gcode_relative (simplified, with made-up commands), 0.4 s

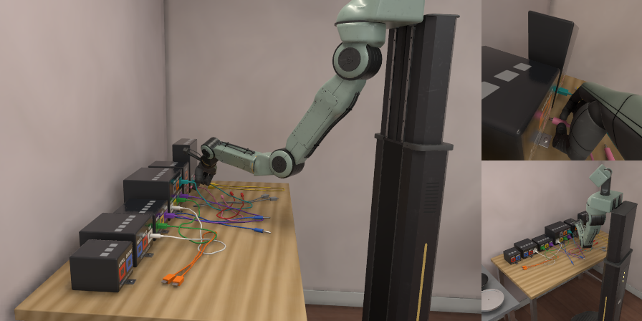R 517 -573 34, 34 -12 -93, -32 -95 0, 0, tips 22 41 129, 25 66 131, 8 55 75, -13 52 67. Base. Camera 646 1164 525, -18 -96 -20, -98 18 1

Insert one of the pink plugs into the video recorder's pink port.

G91 G1 X4.2 Y-1.8 Z-0.4 A0.0 B0.0 C0.0 S0.0
